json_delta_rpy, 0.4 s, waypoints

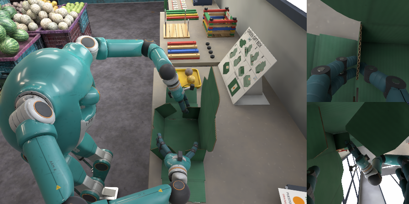R 529 -126 119, -5 99 -16, -98 -2 18, 126, tips 0 -74 146, 12 74 147, -12 73 147. L 566 130 62, 40 1 -92, 5 -100 1, 0, tips 0 7 145, 12 -7 146, -12 -8 146. Base. Camera 535 -711 790, -12 77 -63, 99 12 -4

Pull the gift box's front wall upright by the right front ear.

{"right": {"position": {"x": 6.3, "y": 0.8, "z": -15.6}, "rotation": {"roll": -0.2, "pitch": 0.4, "yaw": 0.0}, "grip": 0.78, "thumb": {"thumb_x": 0.0, "thumb_y": 15.7, "thumb_z": -0.7}, "index": {"index_x": 0.0, "index_y": -17.9, "index_z": -0.6}, "middle": {"middle_x": 0.0, "middle_y": -17.9, "middle_z": -0.6}}, "left": {"position": {"x": -0.2, "y": 0.7, "z": -3.8}, "rotation": {"roll": 0.1, "pitch": 0.5, "yaw": 0.1}, "thumb": {"thumb_x": 0.0, "thumb_y": -16.9, "thumb_z": -8.9}, "index": {"index_x": 0.0, "index_y": 10.1, "index_z": -3.7}, "middle": {"middle_x": 0.0, "middle_y": 14.0, "middle_z": -7.0}}, "base": {"forward": -0.1, "left": -0.1, "turn_left": 0.0}}
